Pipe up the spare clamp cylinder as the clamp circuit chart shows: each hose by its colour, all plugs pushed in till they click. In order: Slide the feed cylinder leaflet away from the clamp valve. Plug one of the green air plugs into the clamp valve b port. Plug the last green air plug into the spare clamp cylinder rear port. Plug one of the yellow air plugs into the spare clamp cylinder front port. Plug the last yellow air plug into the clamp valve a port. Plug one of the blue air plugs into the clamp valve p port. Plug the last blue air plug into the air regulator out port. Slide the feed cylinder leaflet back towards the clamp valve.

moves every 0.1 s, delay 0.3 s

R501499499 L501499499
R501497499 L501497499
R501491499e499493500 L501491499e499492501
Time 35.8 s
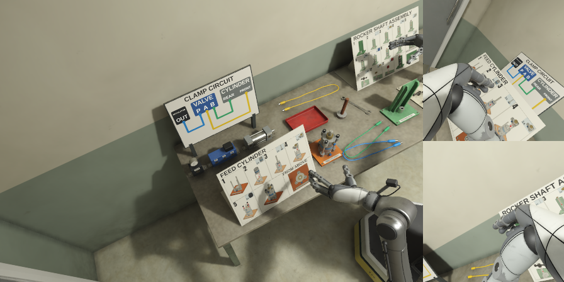C555 R672715492407530479478499597104t509490633i525612635m507613635r489613631e784762460 L562719356483532593598499518104t509510633i525388635m506387635r489387631e607760249

R501484500e500485499 L501484500e500484501
R502477499e500478500 L502477500e500477500
R502472499e499474502 L502472499e496473500
R501470499e498473503 L501470499e494473501
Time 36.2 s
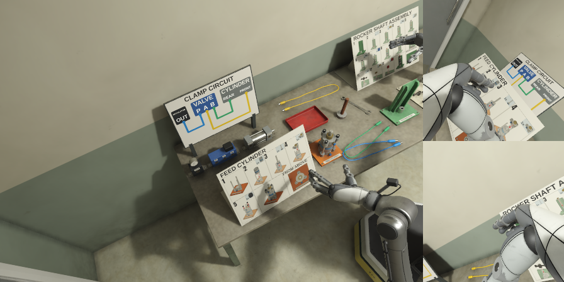C555 R672712492407530479478499597104t509490633i525612635m507613635r489613631e784758461 L562715356483532593598499518104t509510633i525388635m506387635r489387631e607757249

R501474500e499475501 L501474500e497475501
R501477500e500477500 L501476500e499477500
R502477500e500478500 L502477499e500477500
R501476499e499478500 L502476499e499477500
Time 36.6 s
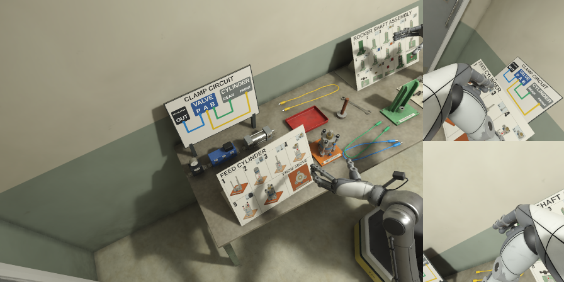C555 R672701492407530479478499597104t509490633i525612635m507613635r489613631e784748461 L562704356483532593598499518104t509510633i525388635m506387635r489387631e606746249

R501476499e499478500 L501477499e499478501
R501477499e500478500 L501477499e499478501
R501480499e501480499 L501480499e501480500
R501485499e501484497 L501485499e505484500
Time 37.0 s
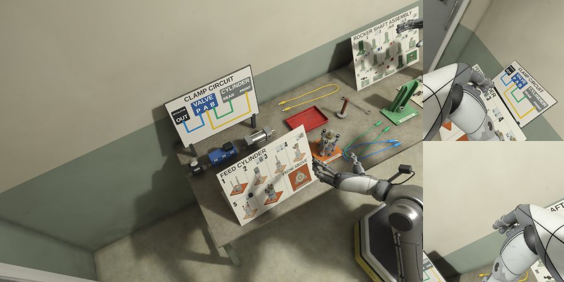C555 R672693492407530479478499597104t509490633i525612635m507613635r489613631e784741461 L563696356483532593598499518104t509510633i525388635m506387635r489387631e606739249

L501492499e504491500
hold
hold
R501498500 L501498500
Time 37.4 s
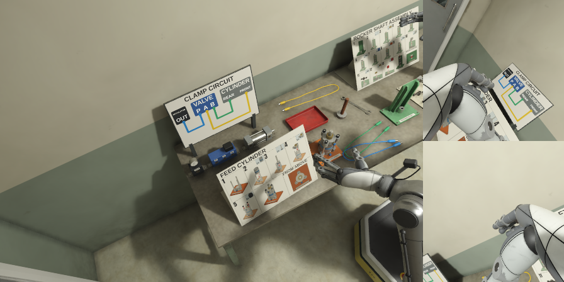C555 R672685492407530479478499597104t509490633i525612635m507613635r489613631e784732461 L562689356483532593598499518104t509510633i525388635m506387635r489387631e607731249

hold
hold
B501503500
B502509500
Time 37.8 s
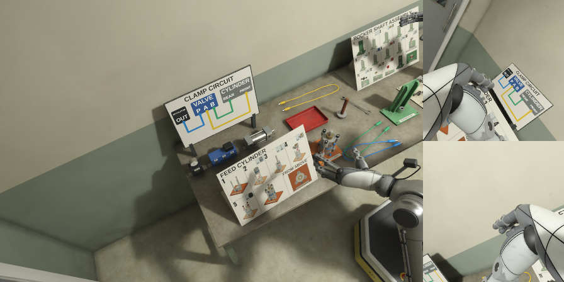C555 R672686492407530479478499597104t509490633i525612635m507613635r489613631e784732460 L562689356483532593598499518104t509510633i525388635m506387635r489387631e607730249

B504516501
B506523501
B509530502
B510538502
B512544502
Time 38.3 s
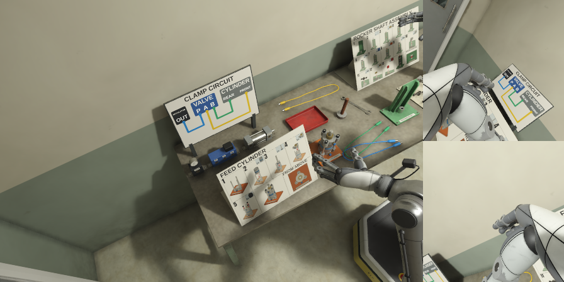C555 R668685491407530479477499597104t509490633i525612635m507613635r489613631e778732459 L559689355483532593598500518104t509510633i525388635m506387635r489387631e602730247

B513549502
B515554503
B516559503
B517563503
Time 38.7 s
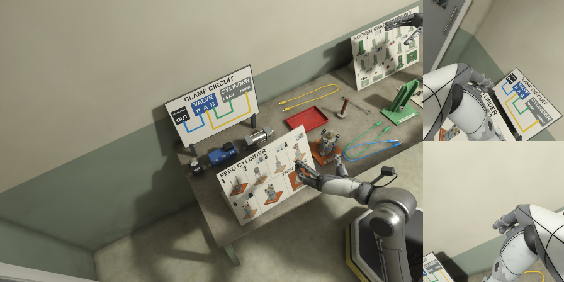C555 R653686487407530478477499597104t509490633i525612635m507613635r489613631e765732456 L545689350483532593598500518104t509510633i525388635m506387635r489387631e590730243

B517567503
B518571503
B519572504
B520574504
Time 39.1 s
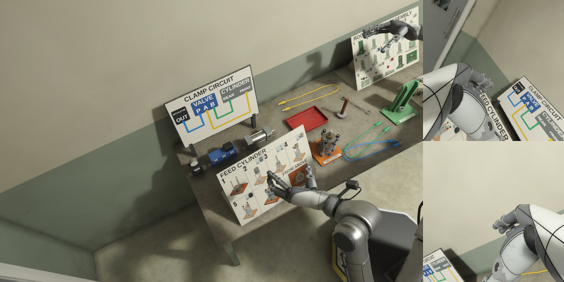C555 R625686479407530477476499597104t509490633i525612635m507613635r489613631e733732448 L517689342482532593598500519104t509510633i525388635m506387635r489387631e560730234

B520574504
B520574503
B519573503
B519572503
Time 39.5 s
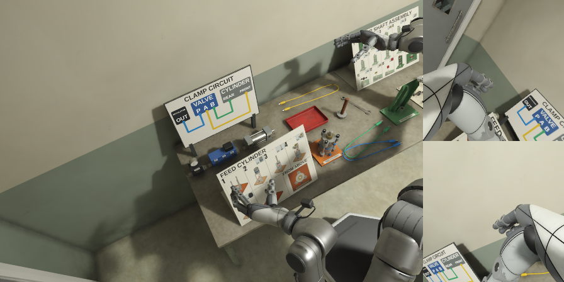C555 R593685470408530477475499597104t509490633i525612635m507613635r489613631e702732440 L487689331481532593598499520104t509510633i525388635m506387635r489387631e531730224

B519570504
B518567504
B517563503
B516559503
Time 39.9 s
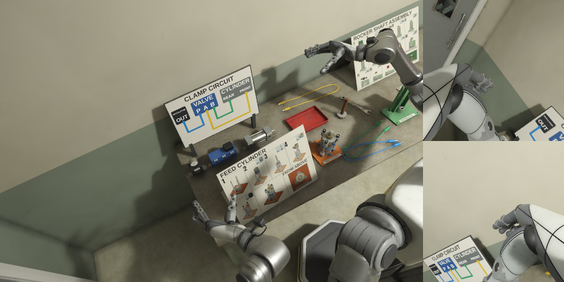C555 R566685462408530476474499597104t509490633i525612635m507613635r489613631e679732434 L461689322480532593598499521104t509510633i525388635m506387635r489387631e509730216

B514554503
B513549502
B511543502
B510537502
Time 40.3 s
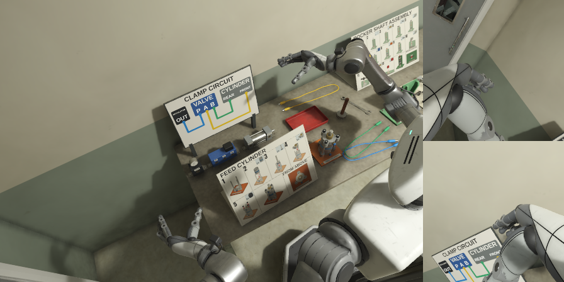C555 R538685453408530475473499596104t509490633i525612635m507613635r489613631e652732427 L434689313480532592598499522104t509510633i525388635m506387635r489387631e484730208

B508529501
B506522501
B504515501
B502508501
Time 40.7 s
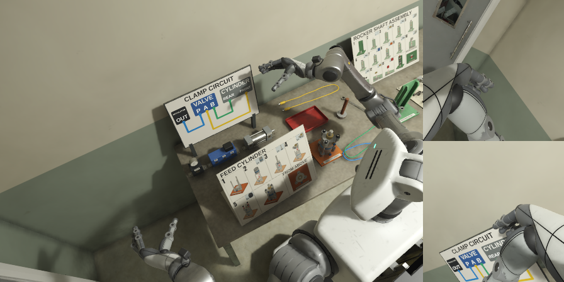C555 R517685446408530474473499596104t509490633i525612635m507613635r489613631e630732421 L415689305479532592597499523104t509510633i525388635m506387635r489387631e464730200

hold
hold
hold
hold
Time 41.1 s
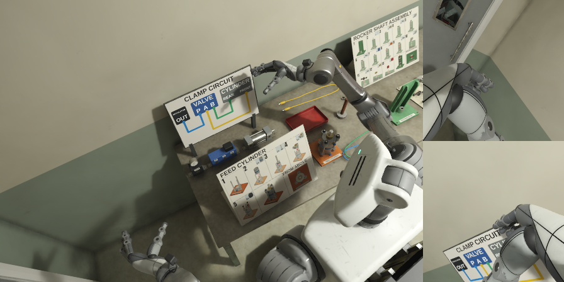C555 R512685445408530474473499596104t509490633i525612635m507613635r489613631e626732420 L410689304479532592597499523104t509510633i525388635m506387635r489387631e460730199

hold
hold
hold
hold
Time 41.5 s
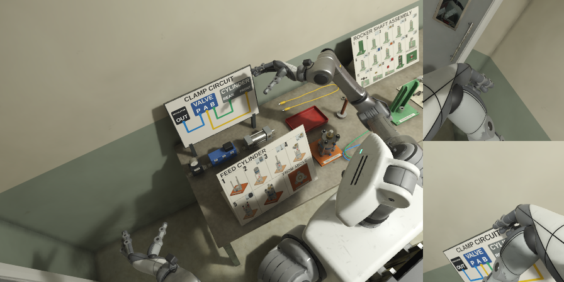C555 R512685445408530474473499596104t509490633i525612635m507613635r489613631e626732420 L410689304479532592597499523104t509510633i525388635m506387635r489387631e460730199

R515504491500500499500t500502501i500498501m500498500r500498500
R529510483499499497500t501505501i500495501m500494500r500495500
R542512477498498495500t501508500i500492500m500491500r500491500
R546512475497498492500t502510500i500492499m500490500r500490500e541496487
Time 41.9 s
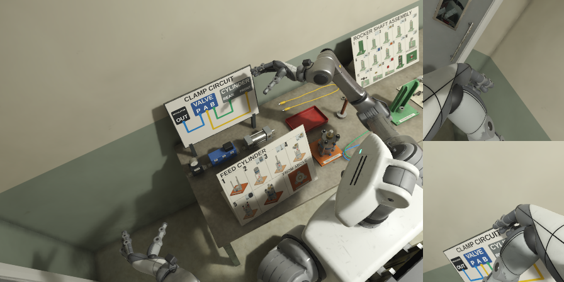C555 R512686445408530474472499596104t509490633i525612635m507613635r489613631e626732420 L410689304479532592597499523104t509510633i525388635m506387635r489387631e460730199

R547512474497497489500t502510500m500490500r500489500e541492487
R545512473497495488500t502510500i500494499m500489500r500489500
R543512472496494486500t502510500i500493500m500489500r500489500
R540511470496494484500t502511500i500490500m500489500r500489500
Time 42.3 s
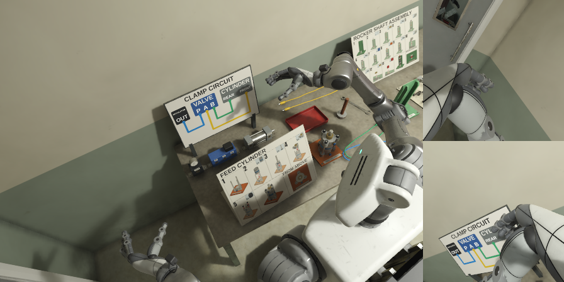C555 R528691435412537472471504596085t510500634i525601636m506602635r489603631e640732415 L410689303479532592597499523104t509510633i525388635m506387635r489387631e460730199

R532510470496493482500t502511500i500490500m500489500r500490500
R522509470496492482500t502510500i500489500m500489500r500489500
R509508472496491482500t502509500i500489500m500495500r500495500
R498507474496491482500t500502500i500490500m500495500r500495500
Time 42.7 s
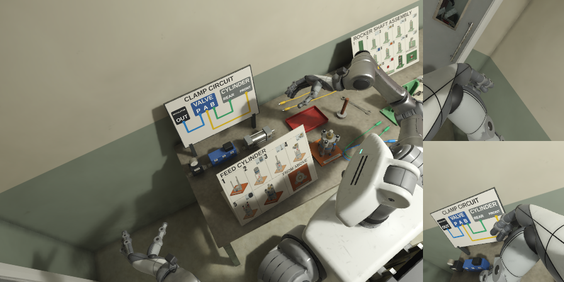C555 R547697421425554463467517593058t513515634i525590635m506587635r489587631e659723409 L410689304479532592597499523104t509510633i525388635m506387635r489387631e460730199

R486506476496490482500t500502500i500495500m500496500r500497500e468469530
R475505477497490482500t500502500i500497500r500497500
R463506479497490483500t500503500m500499500
R455506480498491484500t501511498i500494499m500498499
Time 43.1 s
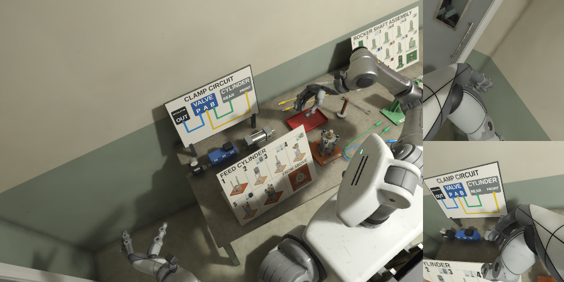C555 R548701411442566452462530588042t514522634i525579635m506580635r489580631e658713413 L410689304478532592597499523104t509510633i525388635m506387635r489387631e460730199

R450508481498492486500t500501500i500499500m501500500
R448509483499493489500i500501500m500501500
R449511485499494492500m500501500e430499509
R453513486499495494500
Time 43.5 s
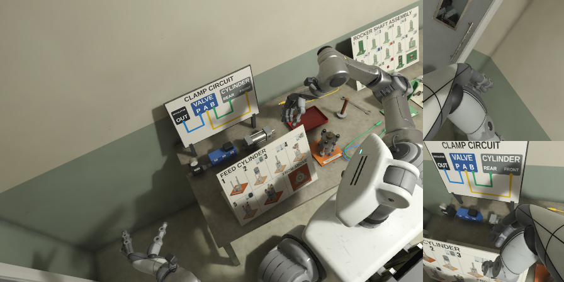C555 R530705402468575442459545580031t515529633i525574635m507576635r489578631e627702431 L410689304478532592597499523104t509510633i525388635m506387635r489387631e460730199

R461516488500497497500
R471517490
R484511495
hold
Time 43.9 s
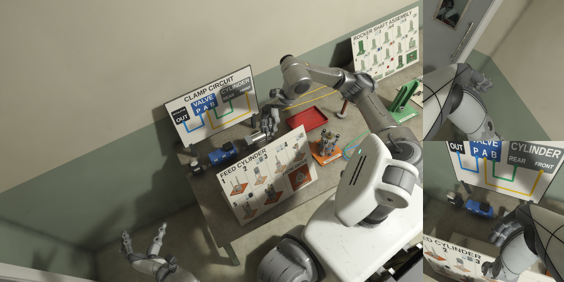C555 R512709397481576438458551576037t514524634i525577635m507577635r489578631e607701434 L410689304479532592597499523104t509510633i525388635m506387635r489387631e460730199

hold
hold
hold
R501500499
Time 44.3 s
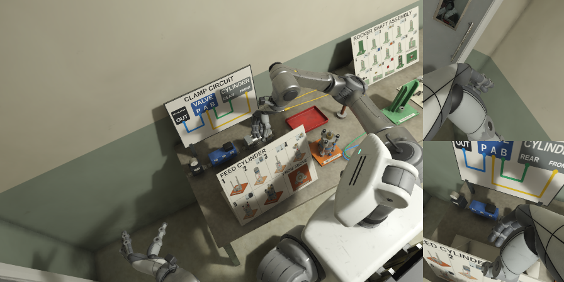C555 R506713396481577439458550576037t514524634i525577635m507577635r489578631e598703433 L410689303479532592597499523104t509510633i525388635m506387635r489387631e460730199

R502500499
R503499499
hold
R502499499
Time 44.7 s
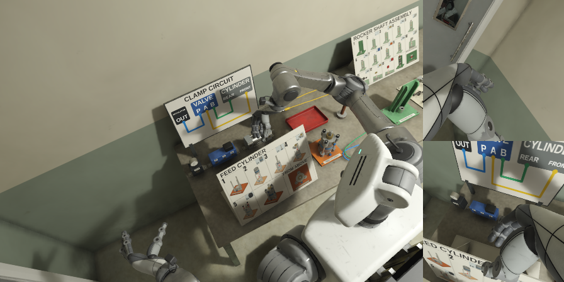C555 R506714395480577439458550576037t514524634i525577635m507577635r489578631e599703433 L410689303479532592597499523104t509510633i525388635m506387635r489387631e460730199

hold
hold
R498510494
R495521488
R497527484
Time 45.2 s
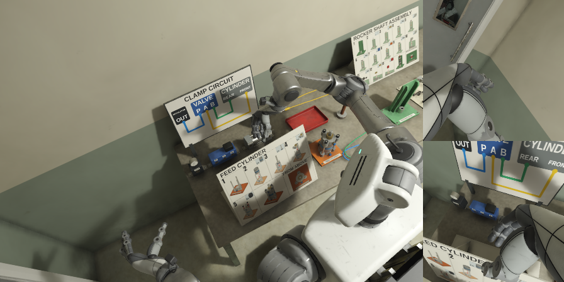C555 R506713395480577439458550576037t514524634i525577635m507577635r489578631e599703433 L410689303479532592597499523104t509510633i525388635m506387635r489387631e460730199

R501525486
R505521488
R507517491
R506513493
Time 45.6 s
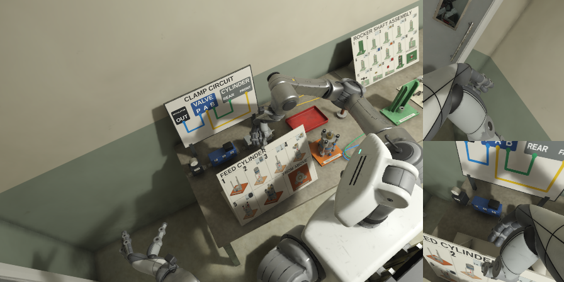C555 R504722391480577439458550576037t514524634i525577635m507577635r489578631e597707432 L410689303479532592597499523104t509510633i525388635m506387635r489387631e460730199

R505510494e501512496
R503506496e499508497
hold
hold
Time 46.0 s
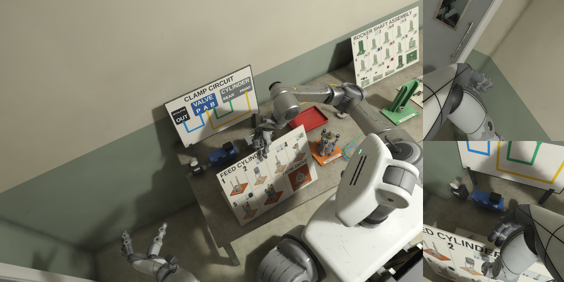C555 R506729387480576439458550576037t514524634i525577635m507577635r489578631e599712431 L410689303479532592597499523104t509510633i525388635m506387635r489387631e460730199

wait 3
R502499500
hold
R502499500
hold
hold
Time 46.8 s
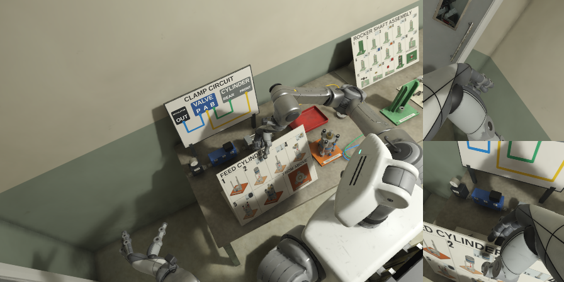C555 R506730387480577439458550576037t514524634i525577635m507577635r489578631e600714430 L410689303479532592597499523104t509510633i525388635m506387635r489387631e460730199

Rt500503500i500498500m500497500r500496500
Rt501505500i500496500m500496500r500495500
Rr500495500
Rt501504500i500496500m500496500r500495500
Rt500503500i500496500m500496500r500495500
Rt500503500i500496500m500496500r500495500
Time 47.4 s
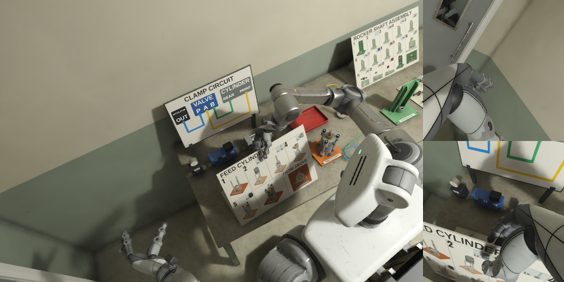C555 R506730387480577439458550576030t515528634i525574635m507574635r489574631e600714430 L410689303479532592597499523104t509510633i525388635m506387635r489387631e460730199

Rt500503500i500496500m500496500r500495500
Rt500503500i500496500m500496500r500495500
Rt500503500i500496500m500496500r500495500
Rt501503500i500496500m500496500r500495500
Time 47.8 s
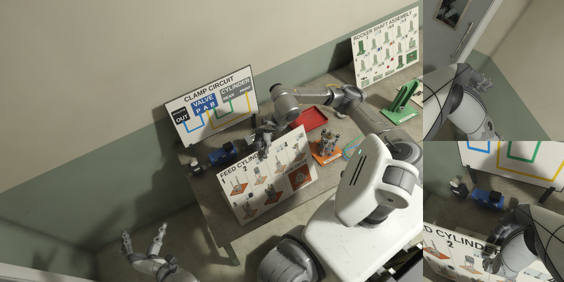C555 R506730387480577439458550576022t515531634i525570635m507570635r489568631e600714430 L410689303479532592597499523104t509510633i525388635m506387635r489387631e460730199

Rt501504500i500496500m500496500r500495500
Ri500496500m500496500r500495500
Rt501504500i500496500m500496500r500495500
Rt501503500i500496500m500496500r500496500
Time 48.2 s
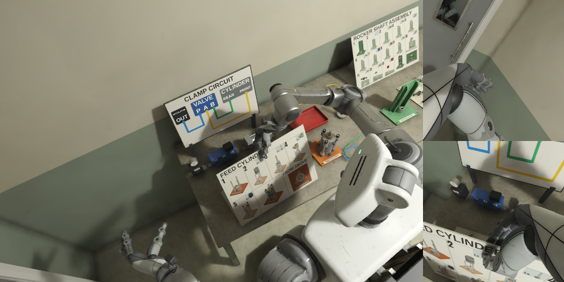C555 R506730387480577439458550576012t516536634i525564635m507564635r489561632e600714430 L410689303479532592597499523104t509510633i525388635m506387635r489387631e460730199

Rt501504500i500495500m500496500r500499500
Ri500495500m500496500
Rt501504500i500495500m500496500
Rt501510497i499495498m500498499r500497499
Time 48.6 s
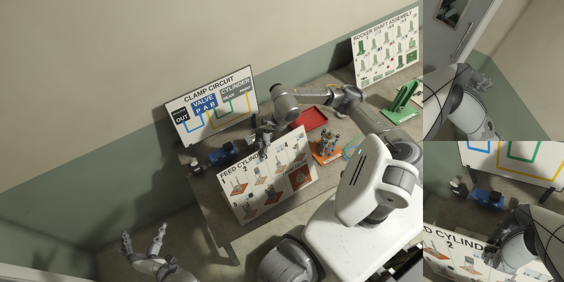C555 R506730387480577439458550576004t517539634i525560635m507560635r489557632e600714430 L410689304479532592597499523104t509510633i525388635m506387635r489387631e460730199

Rt502522490i497489494m499495496r500495498
Rt504532484i496484491m499492495r500494498
Rt503530485
Rt503530486i499483492m500491496
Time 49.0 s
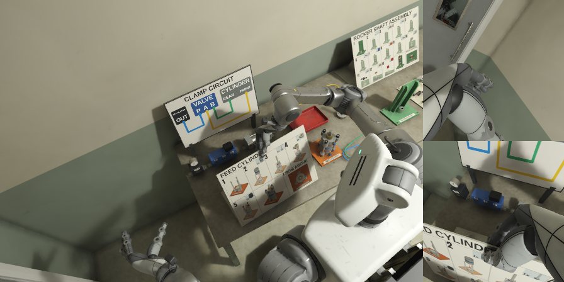C555 R506730387480577439458550576000t517542634i524557635m506557635r489557632e600714430 L410689303479532592597499523104t509510633i525388635m506387635r489387631e460730199

Rt503530486i502483492r500494497
Rt503530485
Rt502530485i503483492
Rt502530485r500496498
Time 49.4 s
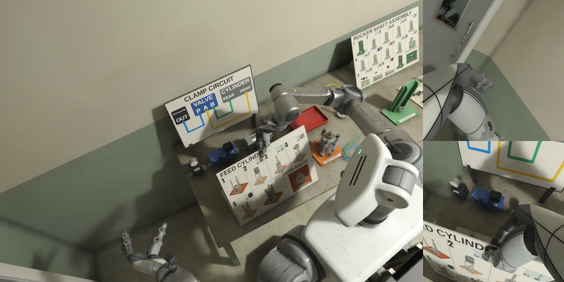C555 R506730387480577439458550576000t517543633i518556634m506556634r489556632e600714430 L410689303479532592597499523104t509510633i525388635m506387635r489387631e460730199

Rt502530485
Rt502530485
Rt501530486
Rt501530486
R502498498t501530485
R504497495500499500500t501530485
R508497489t500530485r501495498
R511498482t500529486
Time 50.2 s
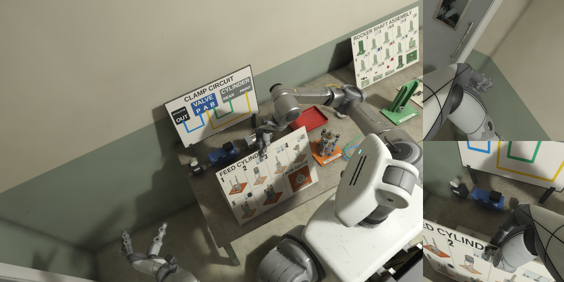C555 R506730387480577439458550576000t517543633i520556634m507556635r488556631e600714430 L410689304479532592597499523104t509510633i525388635m506387635r489387631e460730199

R514499476t500529486
R516498473499499499500t500529486m499491495
R516498475t500529486
R513499479t499529486i501482492
